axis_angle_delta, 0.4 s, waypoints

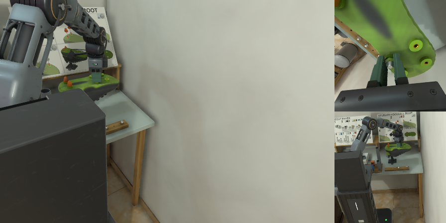R 392 -382 213, -1 0 -100, 88 -48 0, 16. Base. Camera -442 12 689, 57 -60 -57, -65 -75 14

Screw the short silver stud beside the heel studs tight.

position: 0.0 0.0 0.0; rotation: -0.01 0.00 -1.00 52.6; gripper: 1.0
base: 0.0 0.0 0.0
